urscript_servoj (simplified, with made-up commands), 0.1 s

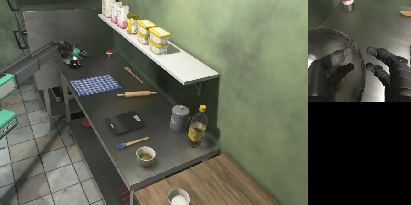R joints -92 203 227 -27 -48 127, 97 1079 113, 31 69 -66, 91 -42 0, 27, tips 19 -22 146, 18 21 146, -18 20 147, -18 -20 146. Torso joints 844. Camera 1059 -688 1039, -15 81 -56, 97 24 9
servoj([-1.6042, 0.203, 0.227, -0.4757, -0.8291, 2.2238])
rq_move(200)
set_thumb([0.019, -0.022, 0.146])
set_index([0.018, 0.021, 0.146])
set_middle([-0.018, 0.020, 0.147])
set_ring([-0.018, -0.020, 0.146])
set_torso([0.844])

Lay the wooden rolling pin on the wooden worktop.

rq_move(190)
set_thumb([0.019, -0.025, 0.146])
set_index([0.018, 0.024, 0.147])
set_middle([-0.018, 0.023, 0.147])
set_ring([-0.018, -0.023, 0.146])
